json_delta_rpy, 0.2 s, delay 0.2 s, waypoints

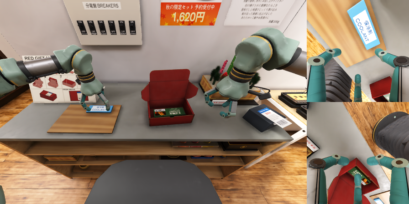R 423 -274 175, 4 1 -100, -44 90 -1, 46, tips 0 -31 133, 27 16 133, -27 16 133. L 516 279 111, 0 -1 -100, 100 1 0, 93, tips 0 55 146, 47 -27 147, -47 -27 147. Base. Head 0 42. Camera 109 0 497, 74 0 -67, 0 -100 0

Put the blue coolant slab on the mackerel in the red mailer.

{"right": {"position": {"x": 0.0, "y": -1.0, "z": -0.3}, "thumb": {"thumb_x": 0.0, "thumb_y": -1.1, "thumb_z": 0.0}, "index": {"index_x": 0.3, "index_y": 0.1, "index_z": -0.6}, "middle": {"middle_x": 0.1, "middle_y": 0.3, "middle_z": 0.1}}, "left": {"position": {"x": 44.5, "y": 50.2, "z": -10.5}, "rotation": {"roll": 0.5, "pitch": -0.5, "yaw": 0.0}, "thumb": {"thumb_x": 0.0, "thumb_y": -0.1, "thumb_z": 0.0}, "index": {"index_x": -0.4, "index_y": -0.3, "index_z": 0.0}, "middle": {"middle_x": 1.3, "middle_y": 0.1, "middle_z": -0.5}}, "base": {"forward": 0.5, "left": -0.8, "turn_left": 0.0}}
